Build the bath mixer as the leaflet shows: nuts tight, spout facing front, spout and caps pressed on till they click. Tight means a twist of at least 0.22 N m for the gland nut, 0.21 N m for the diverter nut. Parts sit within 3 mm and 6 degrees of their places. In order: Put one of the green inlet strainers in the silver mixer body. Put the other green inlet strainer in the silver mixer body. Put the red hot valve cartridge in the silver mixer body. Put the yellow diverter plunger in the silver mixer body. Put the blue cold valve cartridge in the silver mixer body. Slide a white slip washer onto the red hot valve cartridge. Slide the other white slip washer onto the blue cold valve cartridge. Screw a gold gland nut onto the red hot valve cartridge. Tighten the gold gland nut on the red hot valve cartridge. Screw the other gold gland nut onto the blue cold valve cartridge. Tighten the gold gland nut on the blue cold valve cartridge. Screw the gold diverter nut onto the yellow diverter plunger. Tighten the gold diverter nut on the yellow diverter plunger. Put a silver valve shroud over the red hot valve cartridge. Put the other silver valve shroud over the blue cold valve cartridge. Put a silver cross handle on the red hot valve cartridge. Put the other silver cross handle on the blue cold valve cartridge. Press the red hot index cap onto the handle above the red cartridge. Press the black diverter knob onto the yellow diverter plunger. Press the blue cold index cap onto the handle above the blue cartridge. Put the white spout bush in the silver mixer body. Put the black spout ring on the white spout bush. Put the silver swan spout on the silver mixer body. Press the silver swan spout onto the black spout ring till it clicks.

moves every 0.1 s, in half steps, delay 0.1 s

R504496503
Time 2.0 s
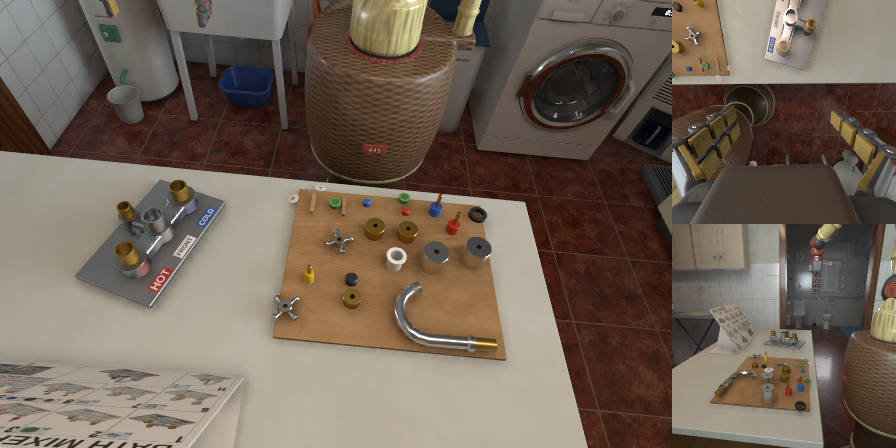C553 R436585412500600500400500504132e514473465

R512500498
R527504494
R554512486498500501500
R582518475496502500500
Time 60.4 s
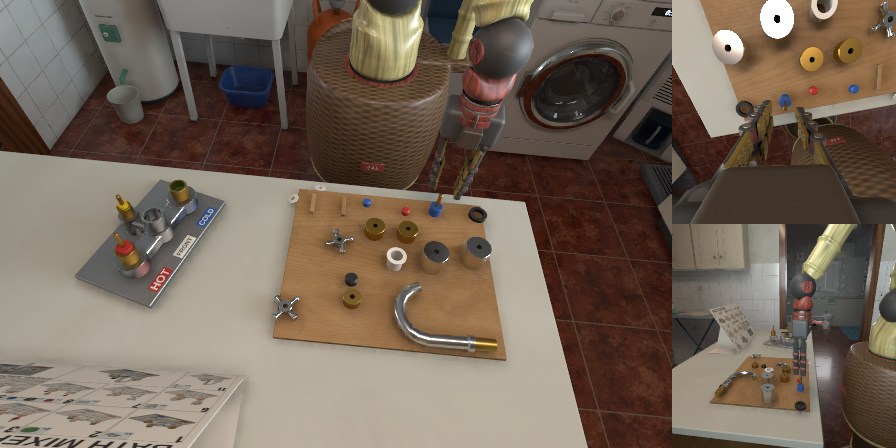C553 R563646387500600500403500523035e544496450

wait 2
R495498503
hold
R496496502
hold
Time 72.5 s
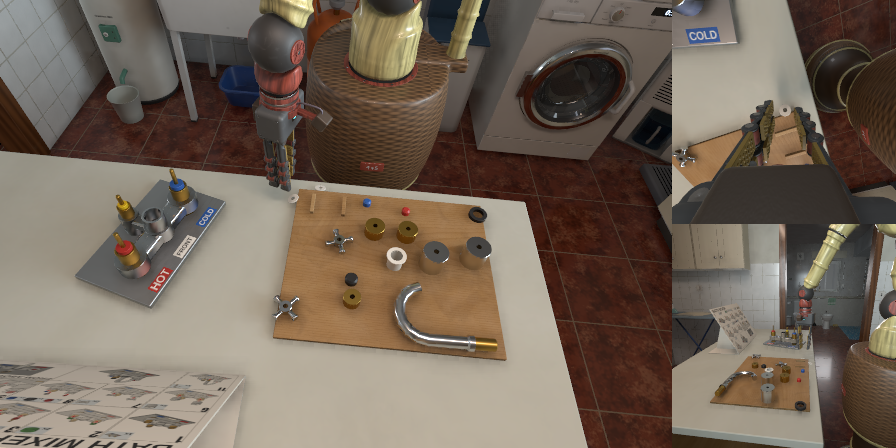C553 R484654395500600500537500593031e515499446

R502510504
hold
hold
hold
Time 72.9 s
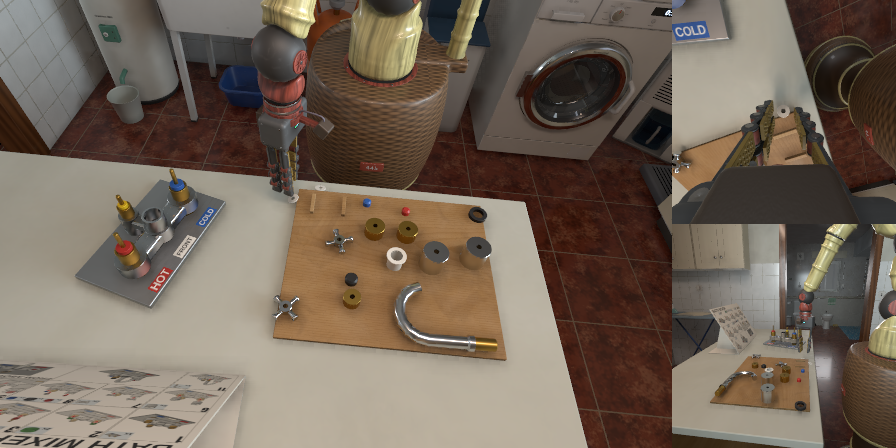C553 R485657395501600500539499592031e514501445

R500506500
R499516498
R501526497
R502528499
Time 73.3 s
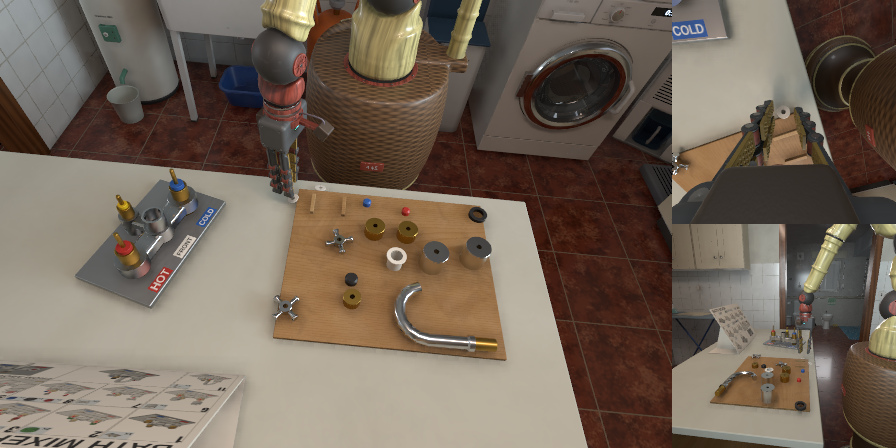C553 R485659395501600500538500592031e513502443

R503524501
R501512502
R501504502
hold
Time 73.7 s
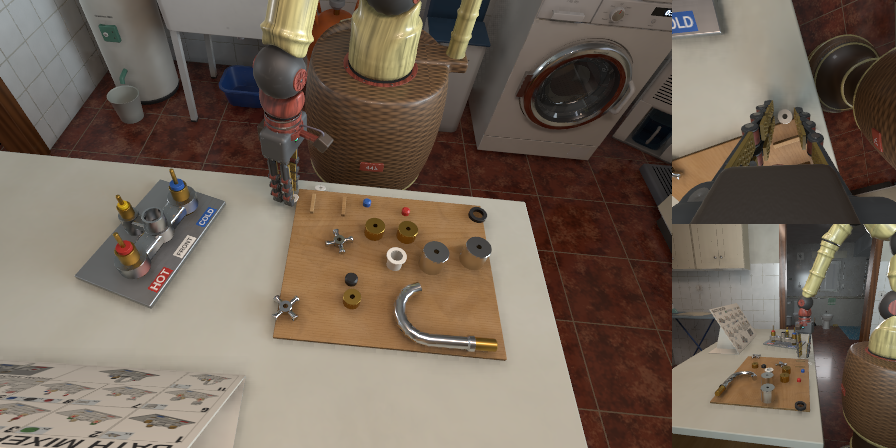C553 R485664395501600500538499592031e511505439

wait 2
R501498502
R502500504
R502504504
R501508502
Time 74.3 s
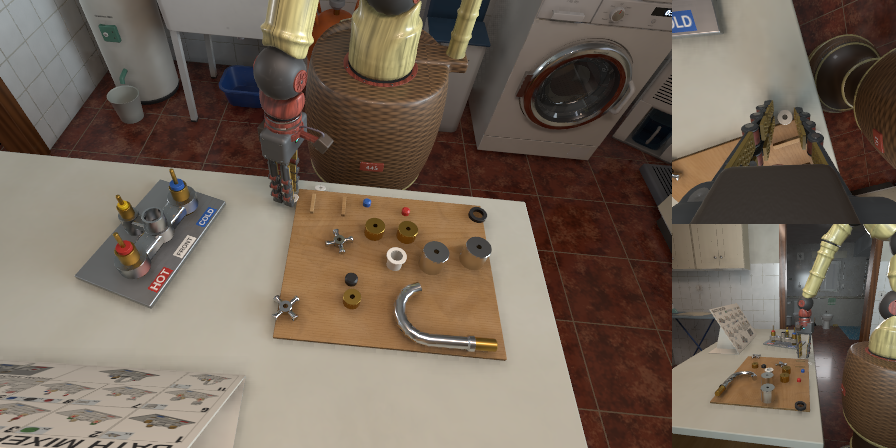C553 R485665395501600500538500592031e511505439

R501508502
R501508502
R501508502
R502508504
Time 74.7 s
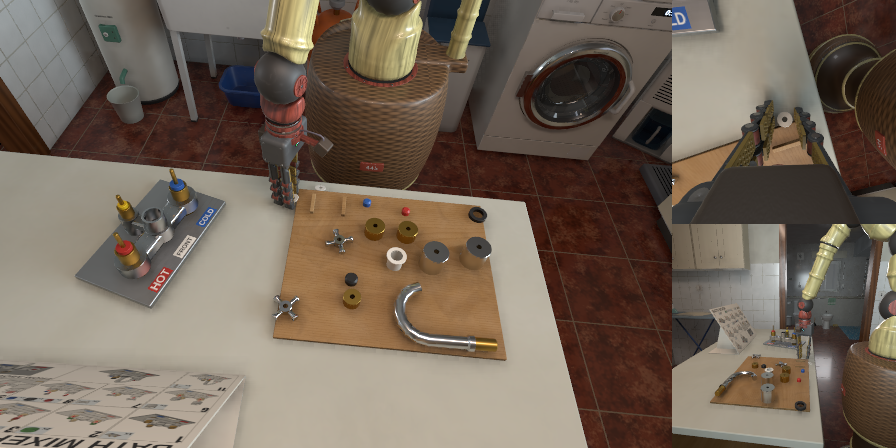C553 R485667395501600500538500592031e510506437

R502496504
hold
hold
hold
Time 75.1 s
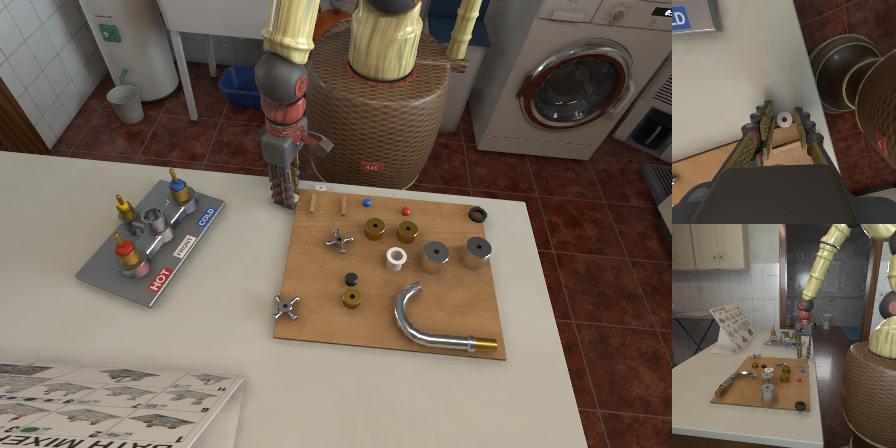C553 R485667395500600500538500592031e510506437

hold
hold
R499498503498500501491
hold
hold
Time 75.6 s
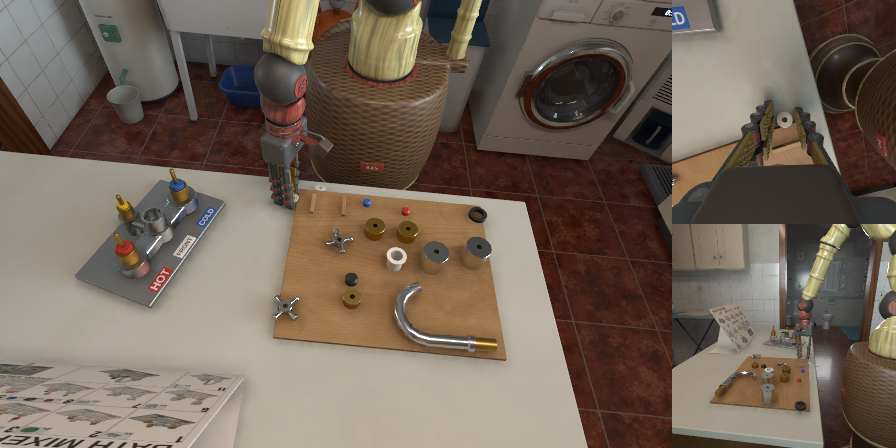C553 R485667395500600500538500592031e510506438

hold
hold
hold
hold
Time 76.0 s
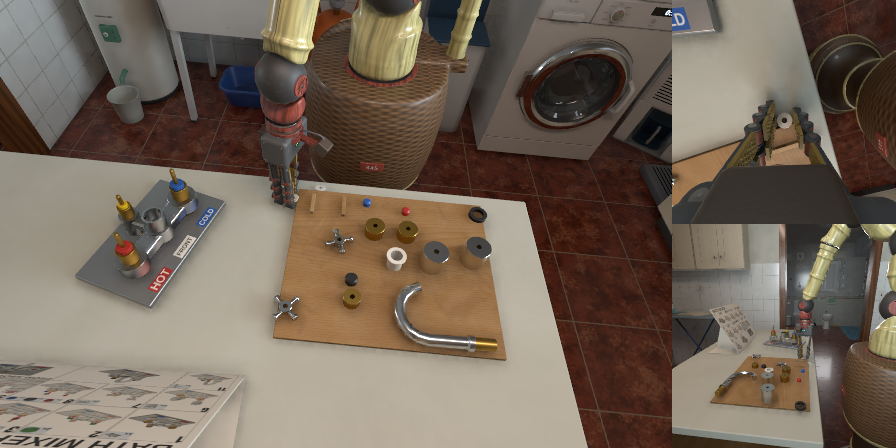C553 R485667395500600500538500592024e510506438

hold
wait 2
R500480500
R496464497
R483452489500496500500
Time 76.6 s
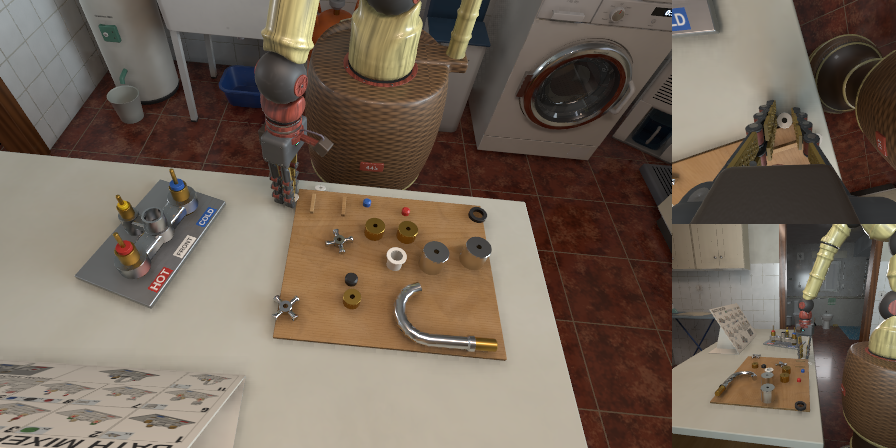C553 R485666395500600500538500592023e510506438

R467450477499490503500
R453456464494468506500
R443466458491444509500
R424462446488430511500
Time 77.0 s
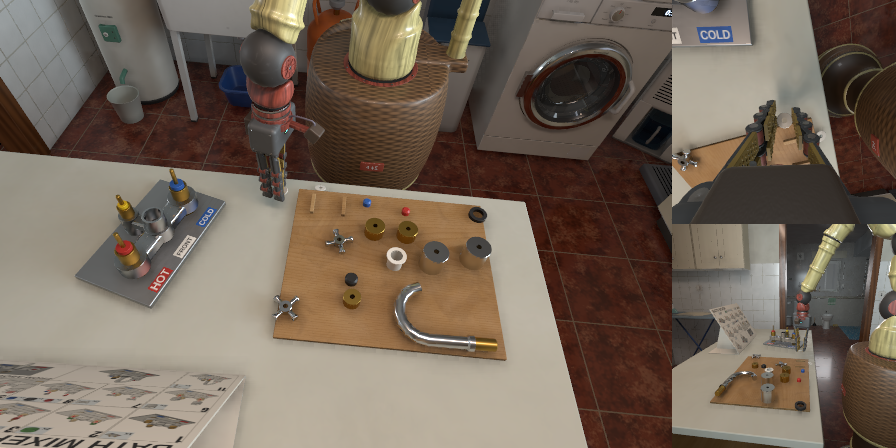C553 R478657390498600497527503596023e511502442

R409454434486426512500
R400448430484426513500
R399448428485424515500
R399450428485422515500
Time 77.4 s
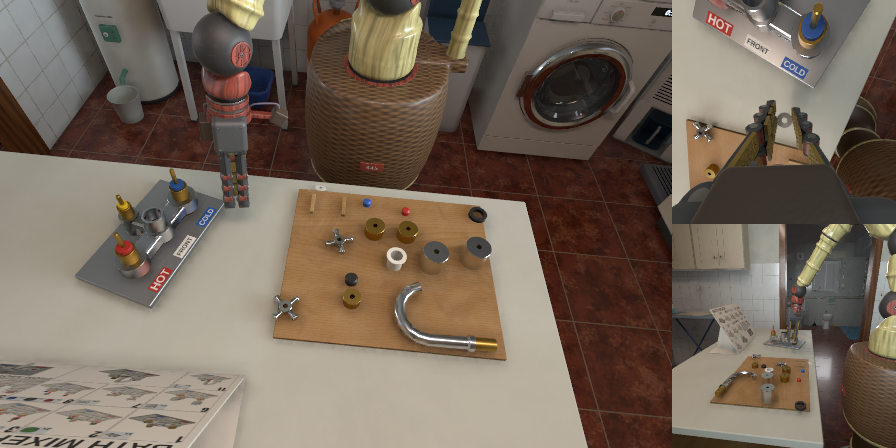C553 R459648376495599485474513596023e506502442

R400448427485424515500
R401450429484424513500
R404450429484426513500
R415454437484434513500
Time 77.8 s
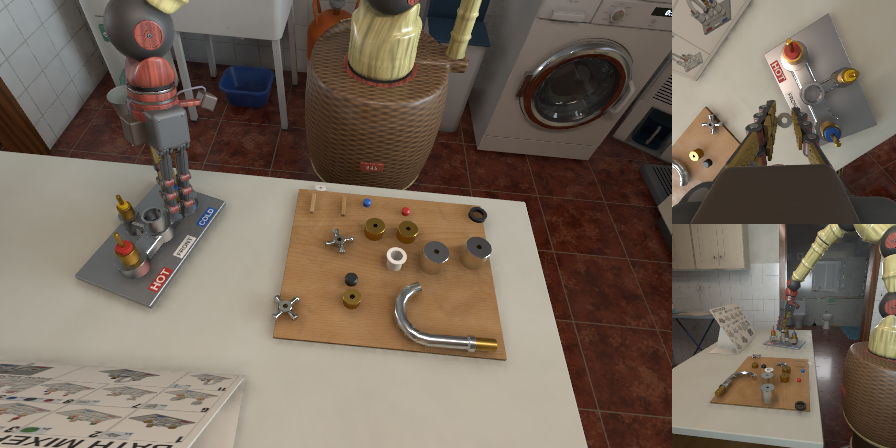C553 R437637359498596472425517564023e496507438

R430460447488442511500
R451472461490456510500
R468486474492472507500
R487498484496486505500
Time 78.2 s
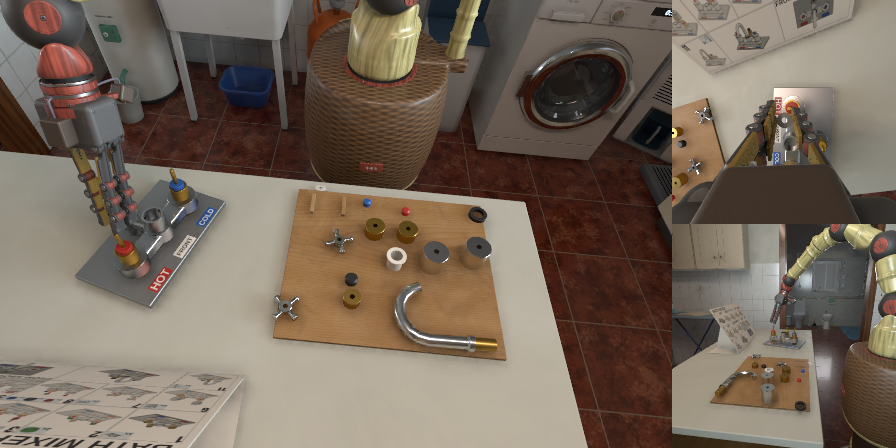C553 R421630347505593465404514525023e485514434

R497506490
R503508496
hold
hold
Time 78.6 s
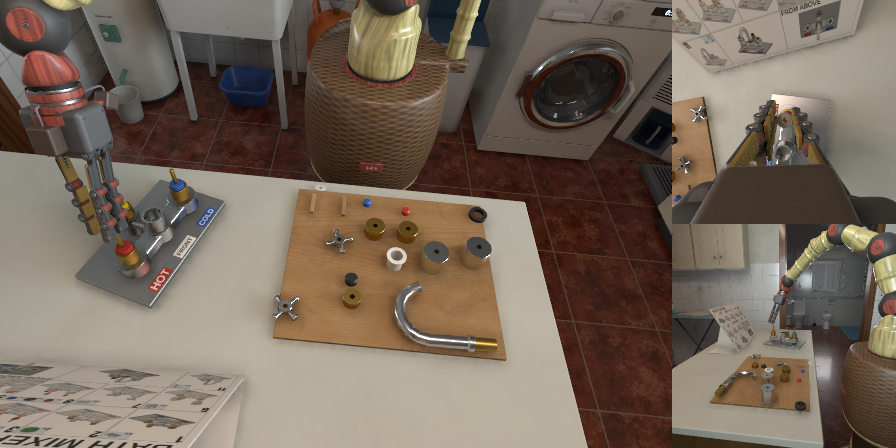C553 R419631344506593464403513519023e483516432

hold
hold
R504502503498500501500
R505506502495500503500
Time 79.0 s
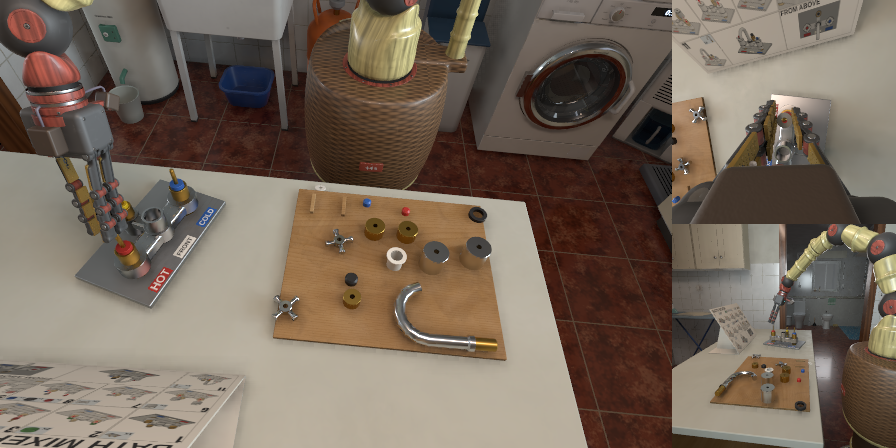C553 R419631344505593463403513519023e483516432

R506508503495500503500
R505504504496500502500
hold
hold
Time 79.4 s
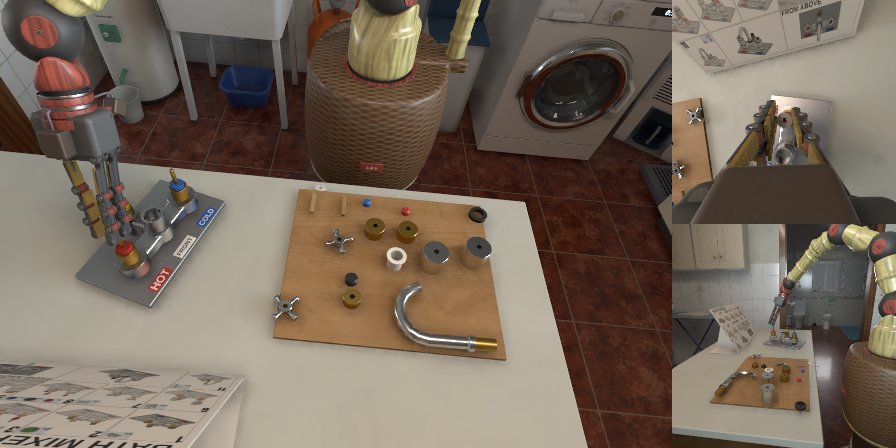C553 R420633344504592461402512518023e483516432

hold
R504500503498500501500
R504506503496502502500
R504508503
R503508501
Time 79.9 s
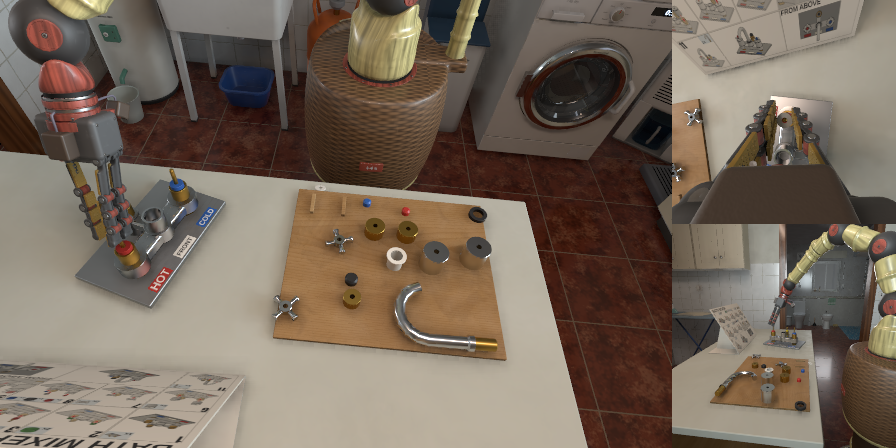C553 R420634344503591459403512519023e484516433

R501516502
R502522504
R502522504
R504516503
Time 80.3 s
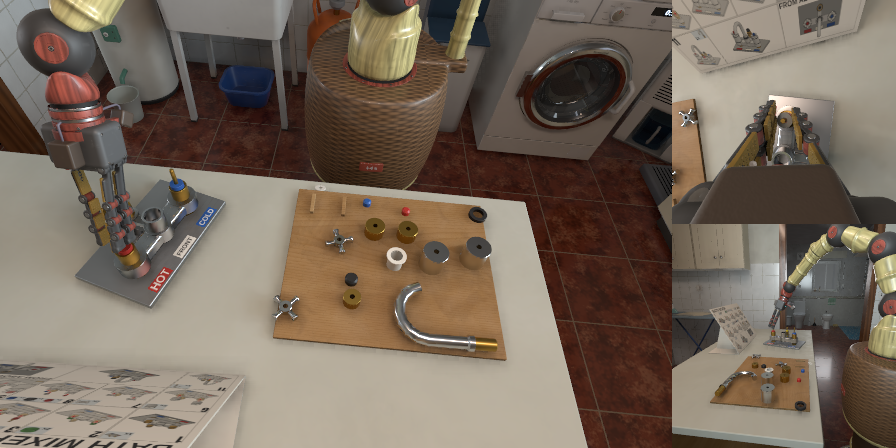C553 R420639344503591459403512519023e483518432

hold
hold
hold
hold
R501496502500500500511
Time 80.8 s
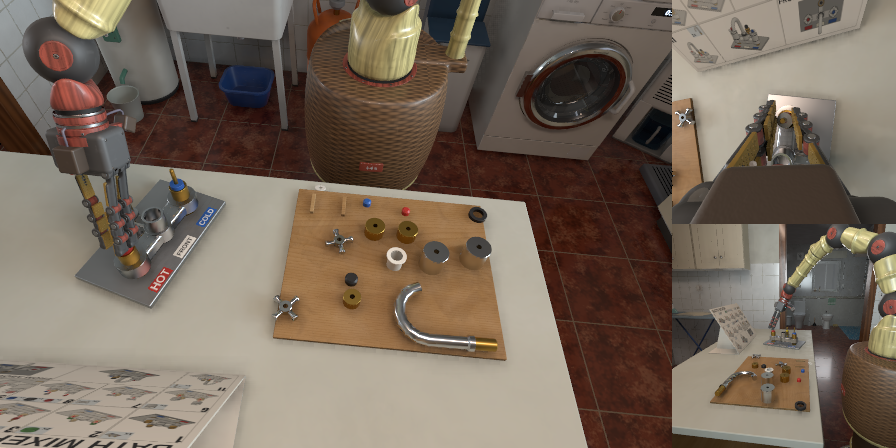C553 R420641344503591459403512519023e482519431

hold
hold
hold
hold
hold
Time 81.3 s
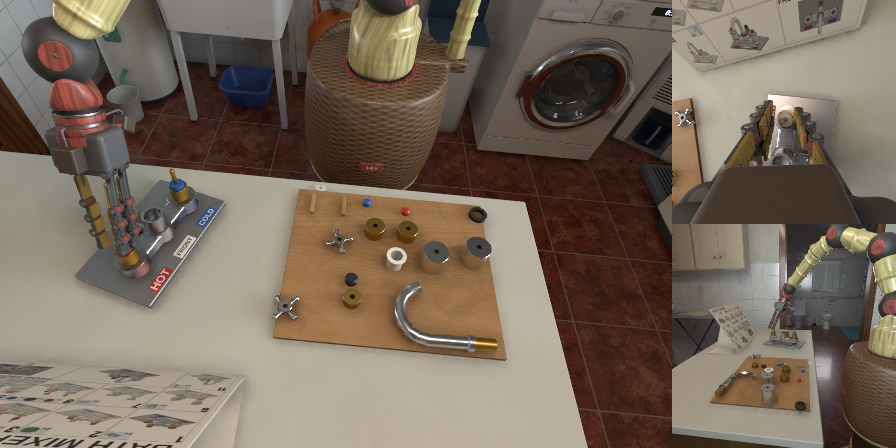C553 R420641344503591459403512519035e482519431

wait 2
R502484508
R505470518
R517454532
R533452548500498500497
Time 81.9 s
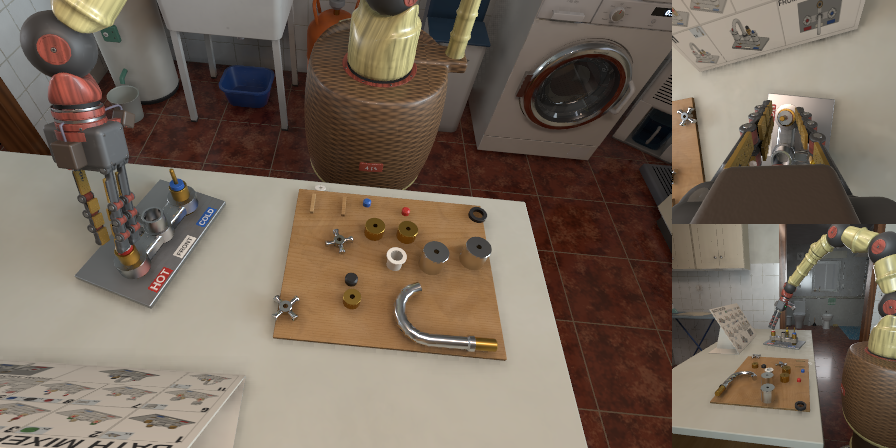C553 R420638346503591459403512519034e483517433

R557470558506492503500
R578496562514484504500
R596516563518482504500
R604522568518482504500
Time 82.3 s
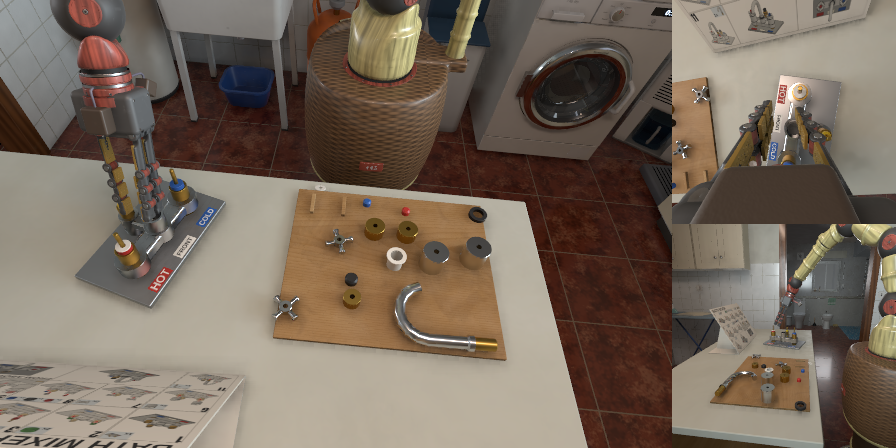C553 R431633357503593463401509514034e492509441

R608526571518482504500
R608526573517482502500
R608526573515484503500
R608526573515484503500
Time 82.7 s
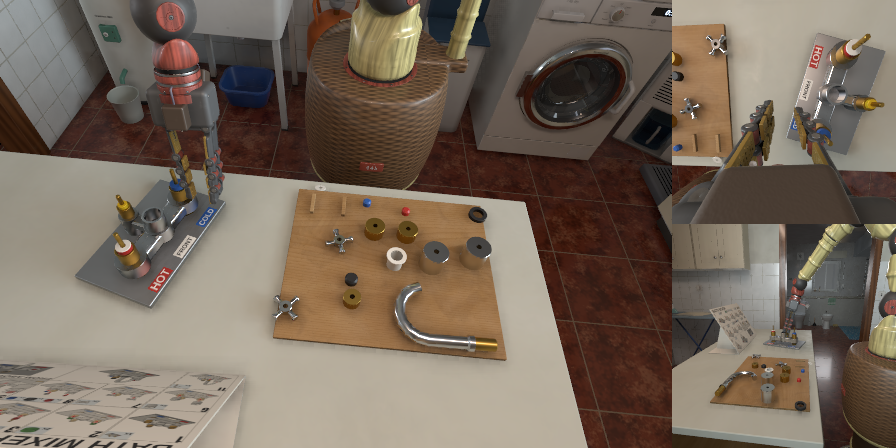C553 R453638372504597475400504502031e504503447

R608524573518482504500
R608526571518482504500
R607526569515484503500
R605524570515484503500
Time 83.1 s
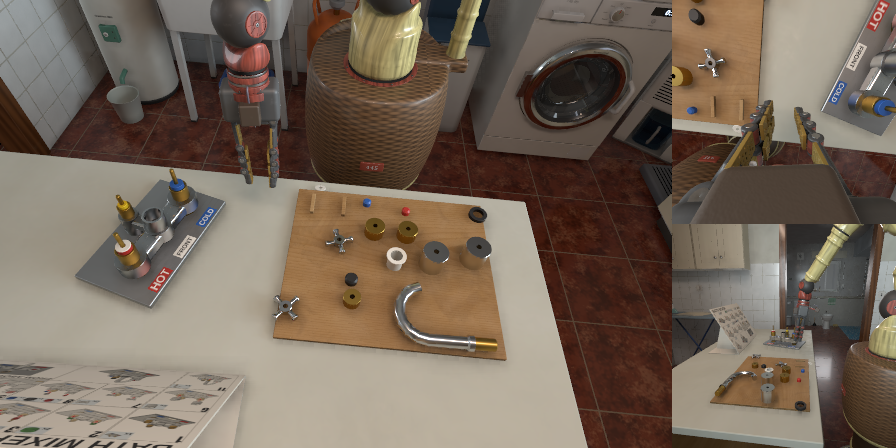C553 R476644388502599487400501490031e516499453

R595520564514484501500
R580520554513486502500
R558524539510492501500
R540528526506494499500
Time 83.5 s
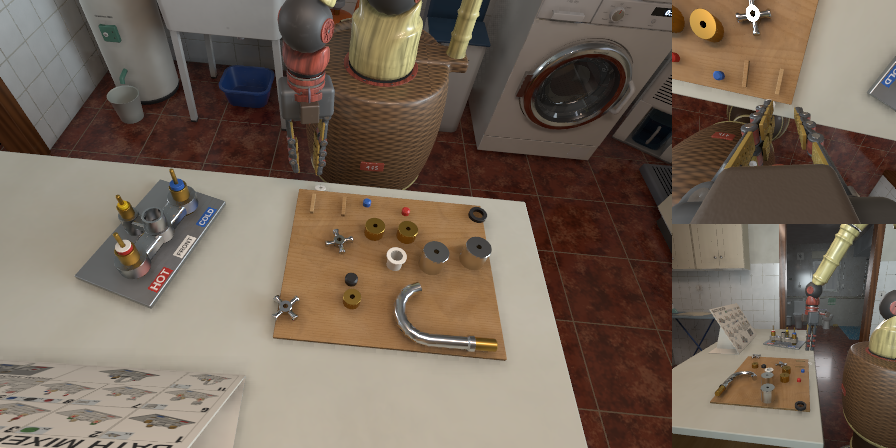C553 R494649400500600496402499480031e524497459

R519526514
R506520506
hold
R499500503
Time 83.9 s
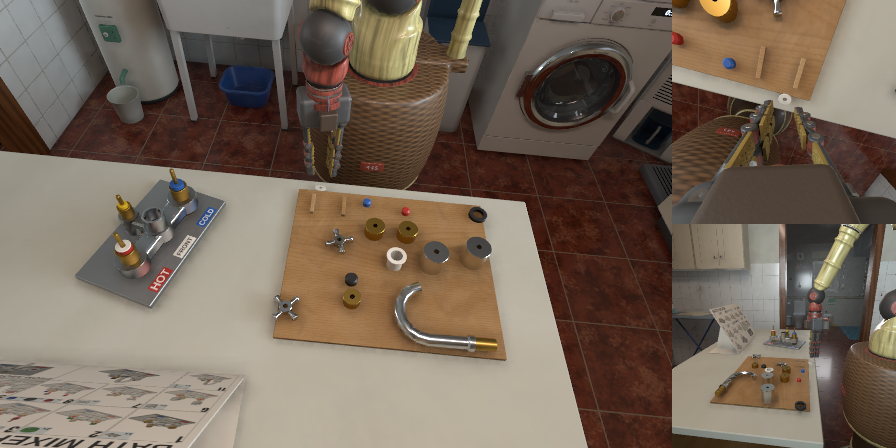C553 R502656405500600500403500477031e525498456

R499498503500500500500
hold
hold
hold
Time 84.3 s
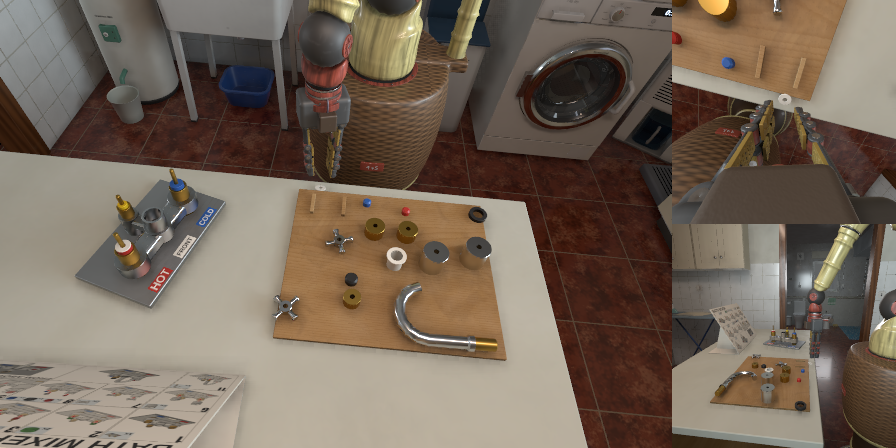C553 R501656405500600500403500477031e524499455

hold
hold
R498498501
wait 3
R499506503
R499518503
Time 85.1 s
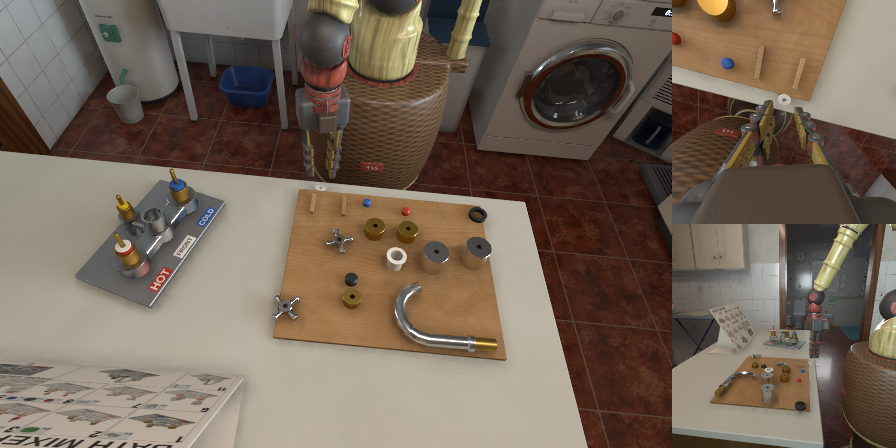C553 R501656405500600500403500477031e524499455

R498530501
R498532501
R499526503
R500516504
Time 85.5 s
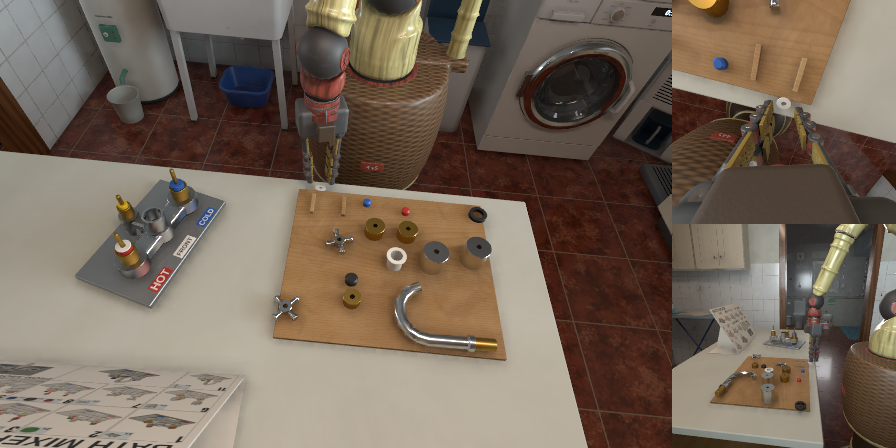C553 R501662405500600500403500477031e522502450

hold
hold
hold
R500498500
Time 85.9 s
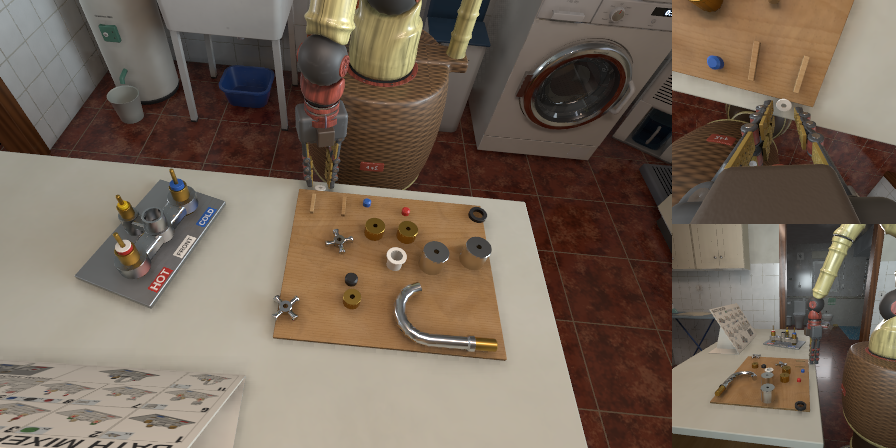C553 R501665405500600500403500477031e521503448

R500502500
R499504503
R499506503
R501508502
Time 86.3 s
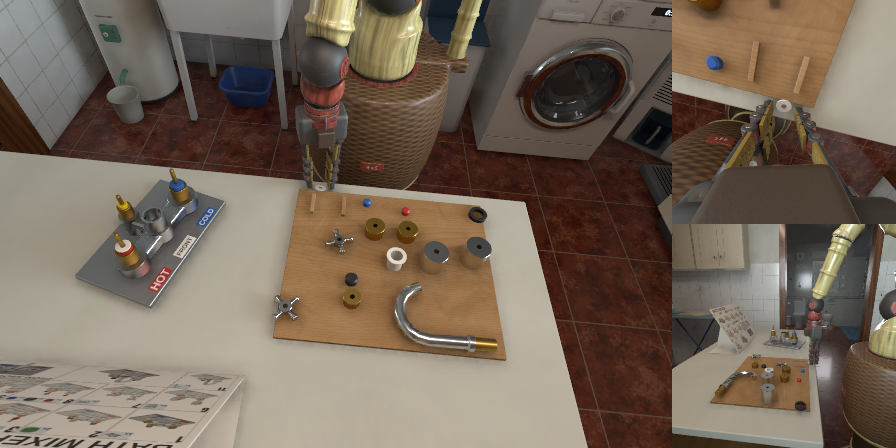C553 R501665405500600500403500477031e520503448

R501510502
R498510501
R499508503
R501498502
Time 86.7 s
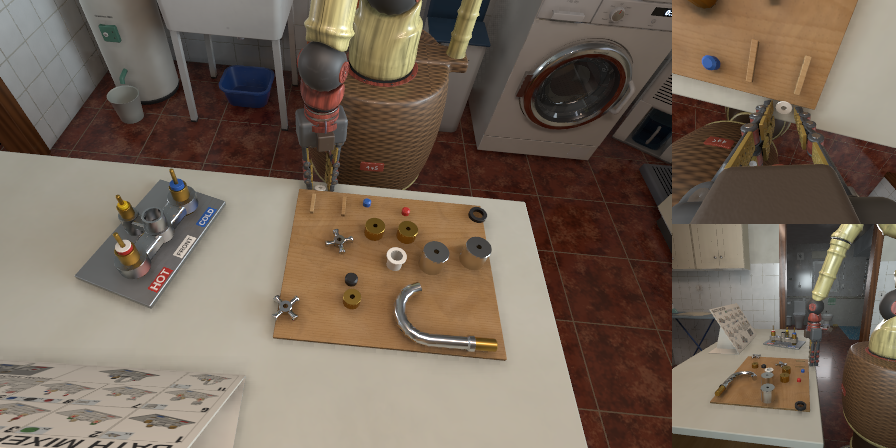C553 R501667405500600500403500477032e520504446

hold
hold
R499498503
hold
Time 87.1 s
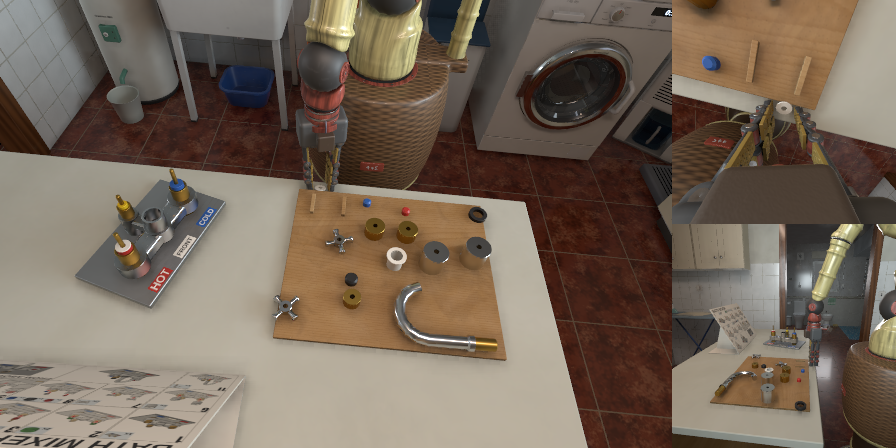C553 R501667405500600500403500477031e520504446

hold
R499498503500500500490
hold
R499498503500500500491
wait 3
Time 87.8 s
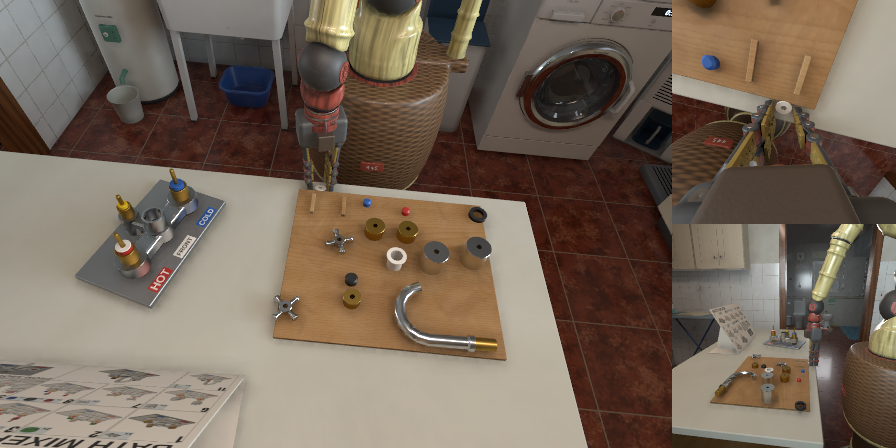C553 R501667405500600500403500477025e520504446

hold
hold
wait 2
R498484501
R495468498
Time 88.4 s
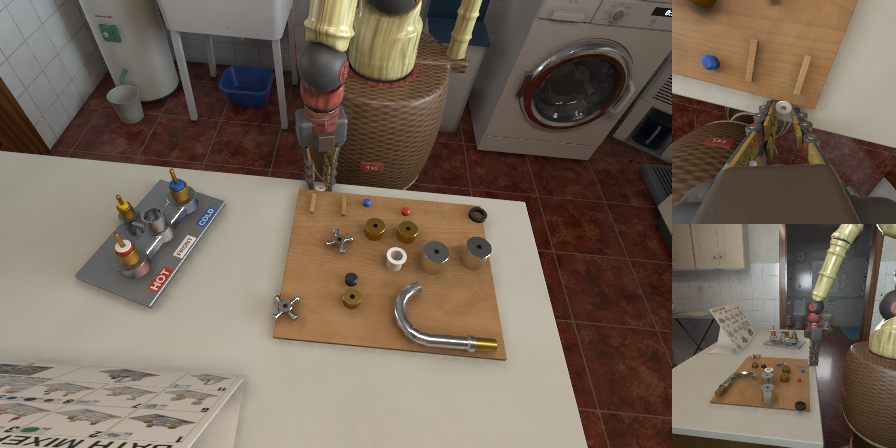C553 R501667405500600500403500477023e520504446

R479452495
R462446489502502499500
R442450482508510498500
R426458477516520496500
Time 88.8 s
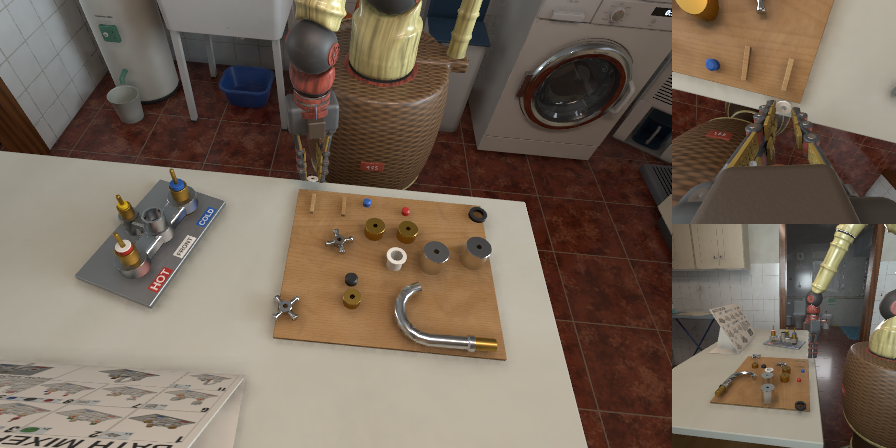C553 R495657403501600501402501478023e521500451

R409458472519524494500
R398452467518522495500
R393448467516522496500
R393448467516522496500
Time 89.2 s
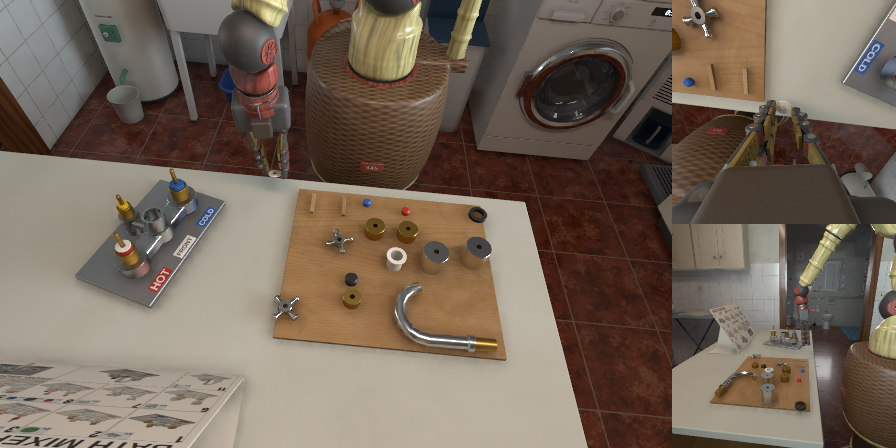C553 R475648396506599513400507495023e512501445

R393448467518522495500
R393450467518522495500
R399452469516520496500
R408454470515518499500
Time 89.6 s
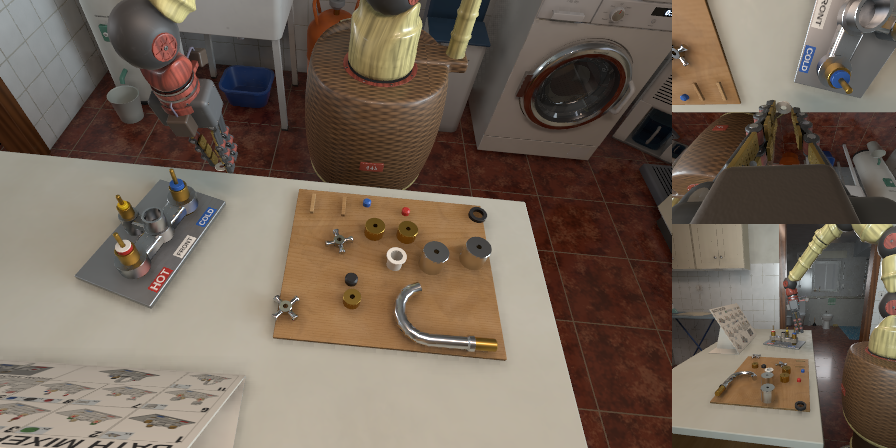C553 R452637388514596523401511512023e498506436

R423460476513516499500
R439468481509514500500
R457480487506510499500
R474490494506506499500
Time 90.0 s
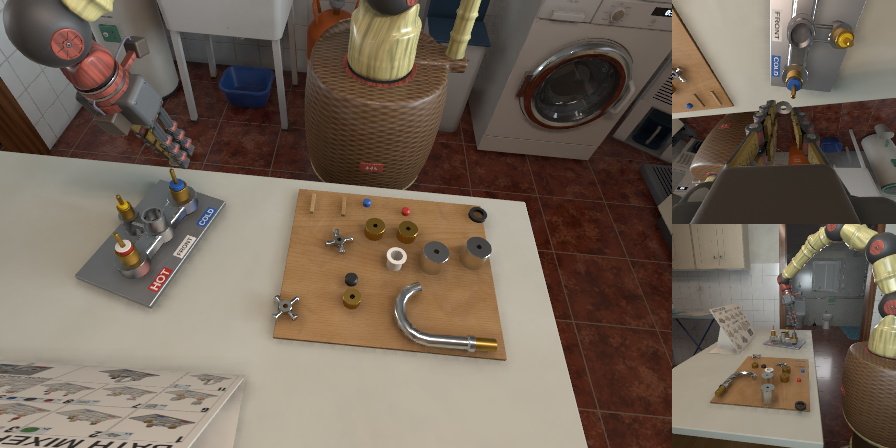C553 R436629383519594529404512525023e487513429

R488502500
R498510505
hold
hold
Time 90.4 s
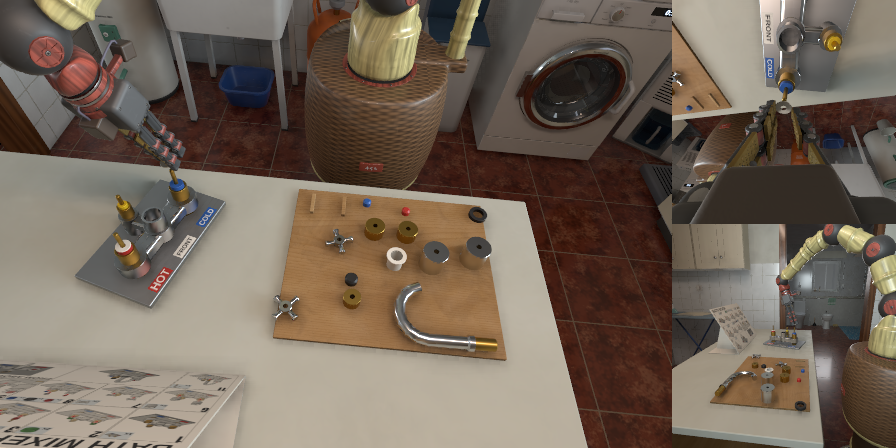C553 R433630383520593531404512527023e484516427

hold
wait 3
R504498503
hold
R504496503
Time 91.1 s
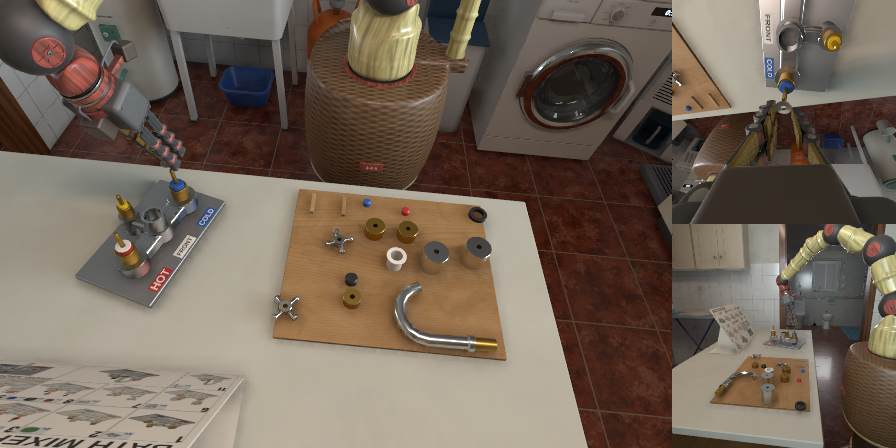C553 R433630383520593531404512526023e484516427

hold
hold
R504504503
R504510503
R504512503501500502500
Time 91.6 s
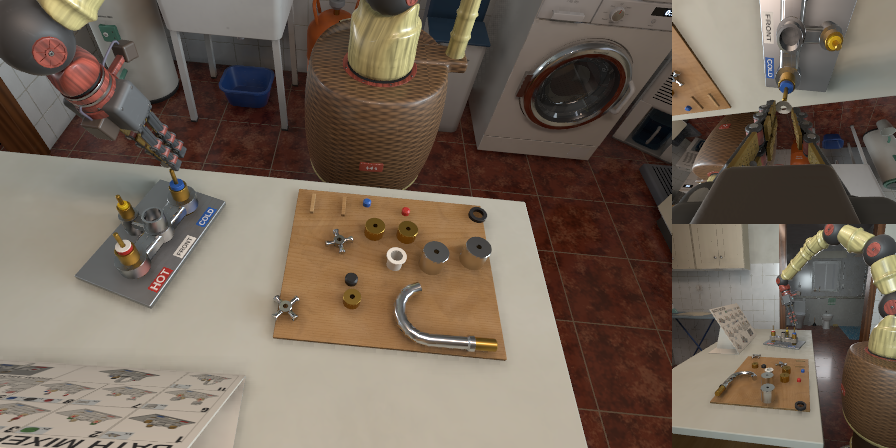C553 R433631383520593531404512526023e484516427

R503508501
R504504503
hold
hold
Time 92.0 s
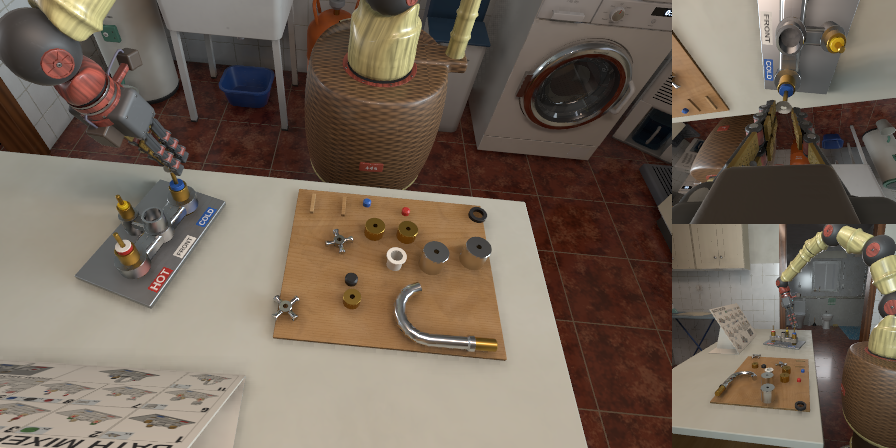C553 R434634383519593532404511526023e483517426

hold
R503500501498500501500
R501504502
R502506504
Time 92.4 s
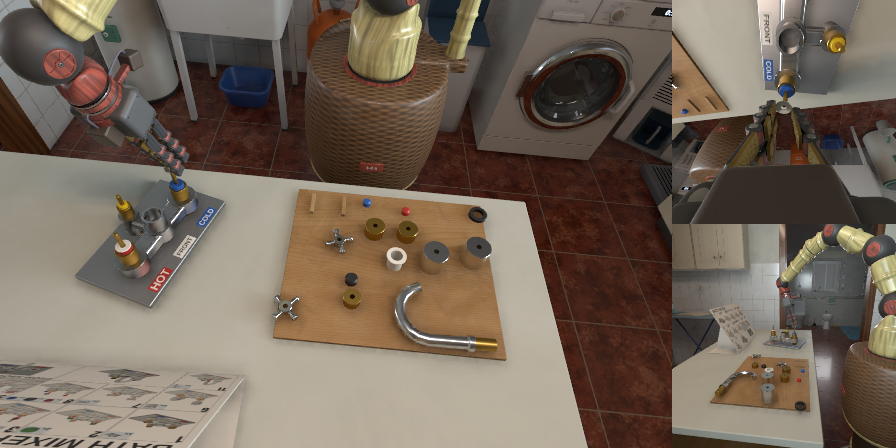C553 R434634383519593531404511526023e483517426

R501508502
R501516502
R504522503
R504522503
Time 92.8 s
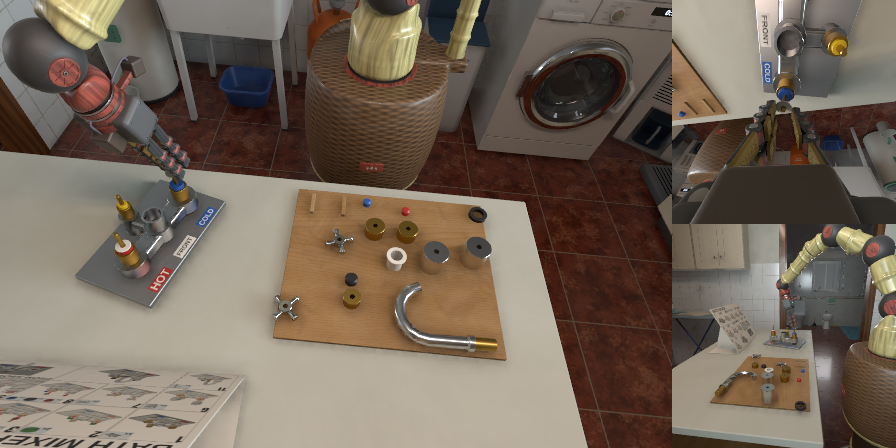C553 R433638383519593531404511526023e483518426

R504516503
hold
R502500504
R501496502
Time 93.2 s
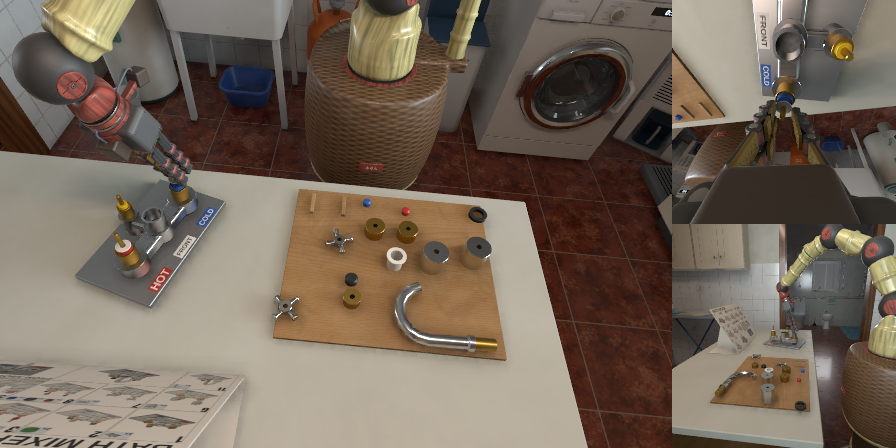C553 R434641383519593531404511526023e482520425

hold
hold
hold
R504496503501500502511
hold
